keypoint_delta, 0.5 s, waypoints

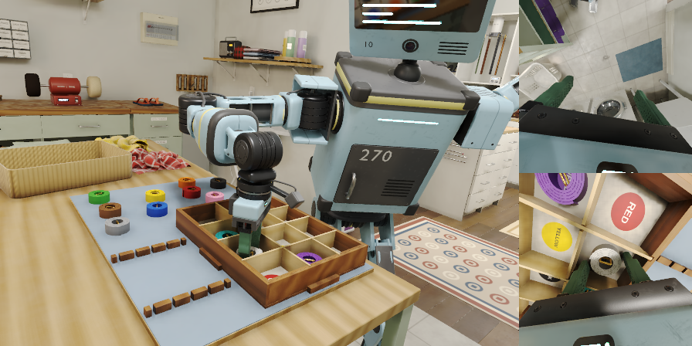R 8 355 631, 0 100 0, -26 0 -97, 61. L 779 55 720, 0 100 0, 100 0 8, 110. Base. Camera 1278, 2 29 96, 100 -8 0

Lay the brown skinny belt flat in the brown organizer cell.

R500491500501499504499499496 L500500500 B500500500
